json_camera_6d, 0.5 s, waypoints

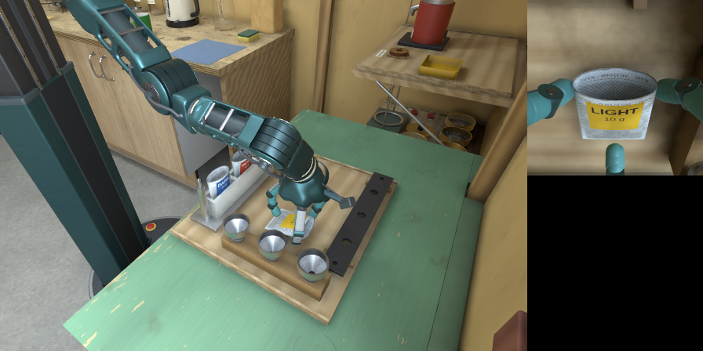R 67 98 676, -7 72 69, -89 27 -37, 75, tips 0 -46 153, 40 23 153, -39 22 153. Base. Camera 560, -3 -76 -64
{"arm": {"position": [0.067, 0.098, 0.676], "rotation": [0.449, 0.640, -0.624, -0.891, 0.269, -0.365], "gripper": 0.075, "thumb": [0.000, -0.046, 0.153], "index": [0.040, 0.023, 0.153], "middle": [-0.039, 0.022, 0.153]}, "base": [0.000, 0.000, 0.000]}

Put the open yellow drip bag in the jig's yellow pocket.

{"arm": {"position": [0.052, -0.067, 0.742], "rotation": [0.359, 0.256, -0.898, -0.841, 0.507, -0.191], "gripper": 0.072, "thumb": [0.000, -0.045, 0.152], "index": [0.038, 0.022, 0.153], "middle": [-0.039, 0.022, 0.152]}, "base": [0.000, 0.000, 0.000]}
